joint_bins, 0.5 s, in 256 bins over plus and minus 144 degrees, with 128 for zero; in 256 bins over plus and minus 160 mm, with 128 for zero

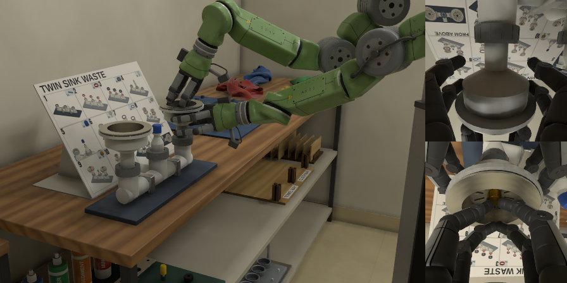R joints 13 -18 47 87 136 108 73, 522 -345 194, 39 -25 -88, 55 84 0, 5, tips 15 -10 147, 18 10 147, -18 4 145, -18 -5 145. L joints -60 13 38 14 55 31 -153, 505 -335 145, 79 -57 -21, 59 81 1, 82, tips 18 49 147, 18 -49 147, -18 -52 146, -18 52 147. Torso joints 820. Base. Camera 836 884 492, -30 -90 -31, -95 32 0

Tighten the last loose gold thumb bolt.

128 127 129 129 128 129 126 35 128 96 146 128 169 155 128 169 155 128 87 155 128 128 128 128 128 128 128 167 128 128 128 128 128 128 128 128 128 128 128 128 128 128 128 128
